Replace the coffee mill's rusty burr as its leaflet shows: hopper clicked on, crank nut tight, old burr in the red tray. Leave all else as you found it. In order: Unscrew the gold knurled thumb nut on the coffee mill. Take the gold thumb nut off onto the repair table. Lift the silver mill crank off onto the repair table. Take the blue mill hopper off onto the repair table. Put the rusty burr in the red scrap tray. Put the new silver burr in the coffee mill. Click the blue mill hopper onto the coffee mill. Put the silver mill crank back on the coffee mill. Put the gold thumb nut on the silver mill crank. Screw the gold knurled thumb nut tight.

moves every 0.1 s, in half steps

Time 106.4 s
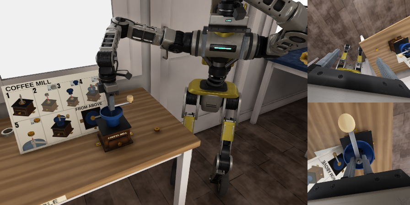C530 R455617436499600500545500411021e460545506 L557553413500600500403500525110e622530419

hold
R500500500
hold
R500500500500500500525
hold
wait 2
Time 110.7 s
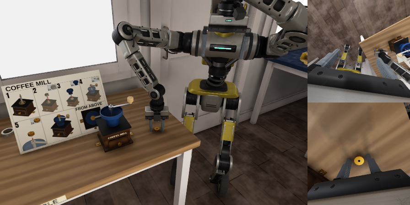C530 R505660451500600500600500501044e469547474 L557553413500600500403500525110e622530419

R500500500500500500460
R500500500499500498490
R500496500500500500490
R501478502500502500490
R501456502500504500500
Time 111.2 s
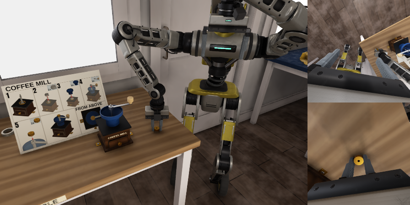C530 R505658451500600500600500501027e469545475 L557553413500600500403500525110e622530419

R500426500500508500500
R500404500500510500500
R502392499500512500500
R501390502500512500500
R500390500501512502500
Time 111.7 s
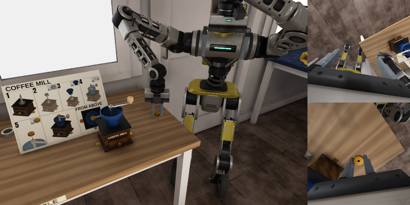C530 R505633451500600499600500491027e468531491 L557553413500600500403500525110e622530419

R498390501503512501500
R488392496502512499500
R473396490500514500500
R446416483500516500500
R420442476500516500500
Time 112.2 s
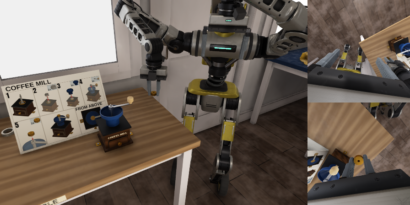C530 R499606449500600499598500479027e468525509 L558553413500600500403500525110e622530419

R401470471503516501500
R394488468501514502500
R392496467501512502500
R390500468501512502500
R395502469499514503500
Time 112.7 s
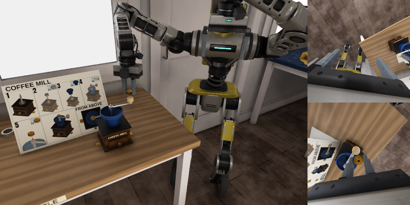C530 R472602441501600500594499467027e465530511 L557553413500600500403500525110e622530419

R404504471499512503500
R423520476499512503500
R445536482498510501500
R471538490498506501500
R489528497
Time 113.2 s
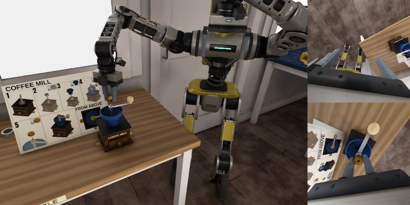C530 R455608436500600500591500459027e464534505 L557553413500600500403500525110e622530419

R498514501501502502500
R500504500
R500500500500500500500
R500500500
R500502500
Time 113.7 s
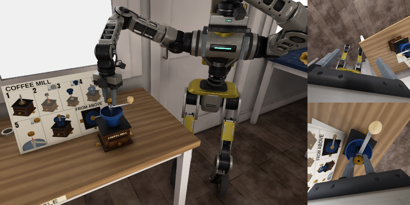C530 R455610436500600500591500458027e464534505 L557553413500600500403500525110e622530419

R499506498
R501508497
R499512498
R499514498500508500500
R500512500500546500500
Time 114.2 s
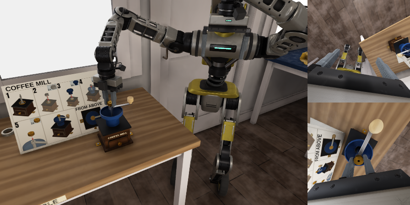C530 R455613435500600500590500456027e464535503 L557553413500600500403500525110e622530419

R500504500500588500500
R500504500500610500500
R500504500500614500500
R500504500500614500500
R500504500500614500500
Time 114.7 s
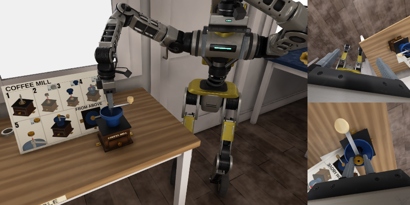C530 R455613436500600500519500402027e466530501 L557553413500600500403500525110e622530419

R500504500500614500500
R500504500500614500500e521470480
R500504500498616501500
R500504500498616501500
R499504498500614500500e516482484
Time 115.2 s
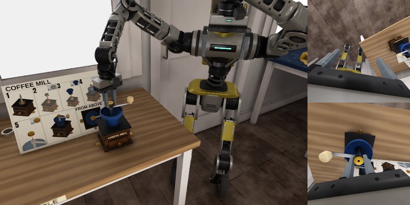C530 R455613436500600500424500435027e471523496 L558553413500600500403500525110e622530419

R499504498500614500500e510490489
R499504498498614501500e502498499
R499504498498614501500e499502503
R499504498497614499500e500500500
R499504498498614501500e498502501
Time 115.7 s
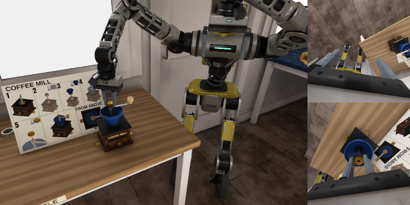C530 R455613436500600500405500532027e472521495 L558553413500600500403500525110e622530419

R499504498500616500500e498502501
R499504498499616498500e498502501
R499504498500614500500e498500501
R499504498500614500500e502498496
R499504498497614499500e502500499
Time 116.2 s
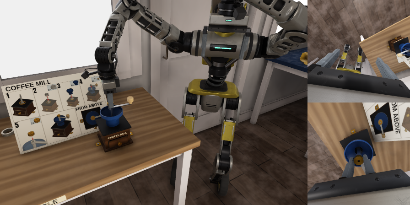C530 R455613436500600500481500598027e472521495 L557553413500600500403500525110e622530419

R499504498498614501500e498502501
R499504498500614500500e495504503
R499504498499614498500e497504502
R499504498497614499500e505496497
R500504500498614501500
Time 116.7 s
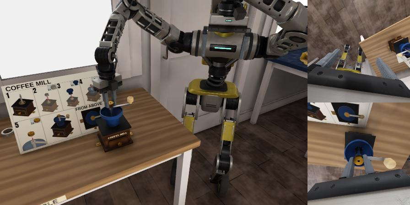C530 R455613435500600500575500566027e473521495 L558553413500600500403500525110e622530419

R500504500500614500500
R500504500500608500500
R500504500500568500500e514490485
R500504500500526500500
hold
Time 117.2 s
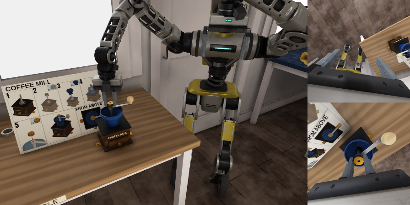C530 R455613435500600500600500500027e477517490 L558553413500600500403500525110e622530419

hold
R500504500500454500510
R500504500500408500508
R500502500500390500500
R500500500500390500500
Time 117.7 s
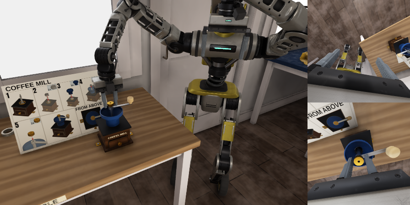C530 R455614435500600500587500550035e474520494 L557553413500600500403500525110e622530419

R500500500500390500500
R498500501500390500500
R498500501500390500500
R500498500498390501500
R500500500498390501500
